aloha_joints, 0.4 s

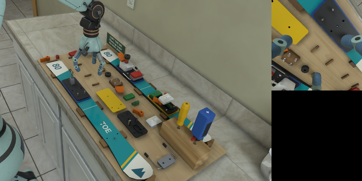R joints -6 6 111 -4 56 -98, 402 34 152, -1 -4 -100, -27 96 -3, 88, tips 0 -52 147, 45 26 147, -45 26 147. Torso joints 279. Base. Camera -33 -741 750, 53 58 -62, 80 -59 13
[-0.108, 0.099, 1.934, -0.061, 0.985, -1.706, 0.62, 0.000, -0.052, 0.147, 0.045, 0.026, 0.147, -0.045, 0.026, 0.147, 0.279, 0.000, 0.000, 0.000]

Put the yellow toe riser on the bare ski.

[-0.001, 0.196, 1.876, -0.024, 0.937, -1.146, 0.63, 0.000, -0.052, 0.147, 0.045, 0.027, 0.147, -0.046, 0.027, 0.147, 0.279, 0.000, 0.000, 0.000]
